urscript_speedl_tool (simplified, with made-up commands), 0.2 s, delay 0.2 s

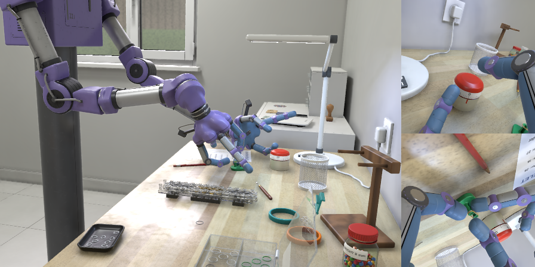R 108 356 1215, 54 82 18, 78 -57 26, 12, tips 0 -16 163, 146 0 157, 0 15 163, -146 0 158. L 241 300 1298, 59 -6 -81, -41 -88 -23, 45, tips 0 32 179, 146 0 158, 0 -32 179, -150 0 153. Camera 1130, 0 22 98, 100 -2 0

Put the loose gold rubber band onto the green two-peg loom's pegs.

right: speedl(in_tool([-0.018, 0.002, -0.024, 0.04, 0.01, -0.04]), a=5)
right: rq_move(239)
right: set_thumb([0.000, 0.000, 0.000])
right: set_index([0.000, 0.000, 0.000])
right: set_middle([0.000, 0.000, 0.000])
right: set_ring([0.000, 0.000, 0.000])
left: speedl(in_tool([0.000, 0.000, 0.000, 0.00, 0.00, 0.00]), a=5)
left: rq_move(197)
left: set_thumb([0.000, 0.000, 0.000])
left: set_index([0.000, 0.000, 0.000])
left: set_middle([0.000, 0.000, 0.000])
left: set_ring([0.000, 0.000, 0.000])
